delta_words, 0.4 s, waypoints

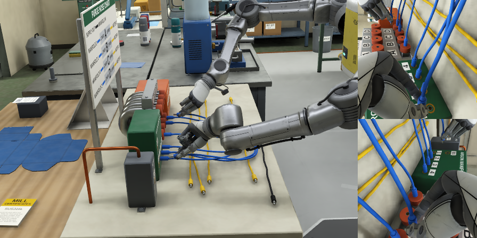R -23 633 1644, -76 63 14, -15 4 -99, 1, tips 16 38 134, 17 62 135, 7 49 68, -11 47 60. L -32 635 1285, -75 65 -9, 8 -4 -100, 1, tips 17 -38 134, 17 -62 135, 7 -48 67, -12 -47 60. Base. Camera 724, -2 37 93, 100 5 0

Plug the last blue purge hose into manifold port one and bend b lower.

R left 17 down 4 near 42 ccw 7 tipright 1 close 1t502530487i506471485m500500500r500500500 L left 17 down 3 away 14 cw 6 close 1t502474489i505526488m500500500r500500500 B500500500
